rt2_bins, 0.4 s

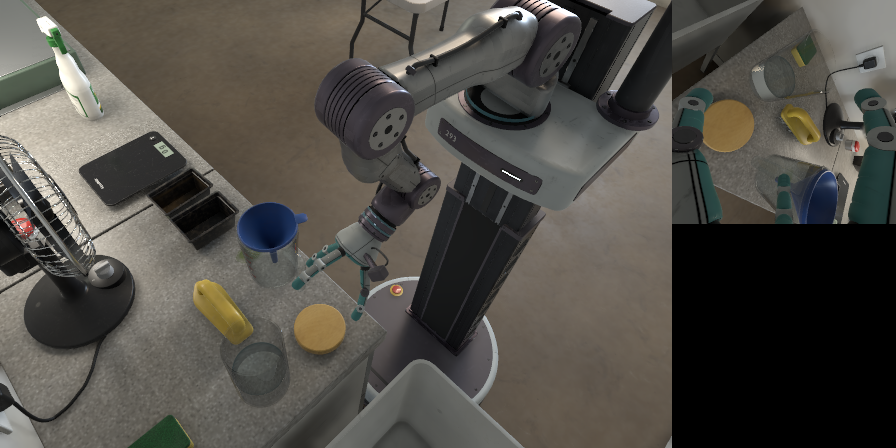R 417 -36 178, 78 -8 -62, 23 -89 40, 119, tips 0 -74 120, 63 37 120, -64 37 120. Camera 674 256 858, -43 -44 -79, -73 68 2

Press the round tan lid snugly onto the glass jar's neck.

0 127 129 73 128 124 129 0 128 128 128 128 128 128 128 128 128
